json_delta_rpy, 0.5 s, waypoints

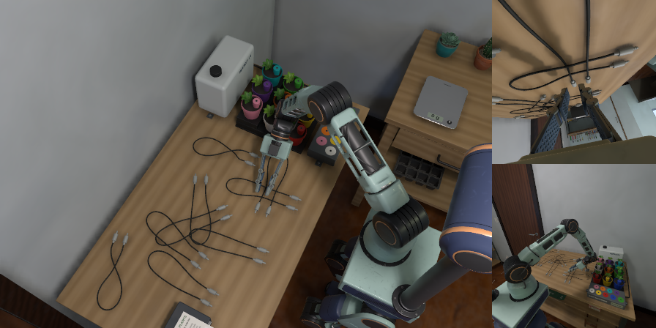R 452 -78 56, -7 75 -66, -100 -10 0, 24. Base. Camera 179 608 1511, 22 -44 -87, -89 -46 0

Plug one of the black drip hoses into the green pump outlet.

{"arm": {"position": {"x": -2.2, "y": 41.5, "z": -32.8}, "rotation": {"roll": 0.1, "pitch": 0.0, "yaw": -0.4}}, "base": {"forward": -0.2, "left": 0.0, "turn_left": 0.0}}
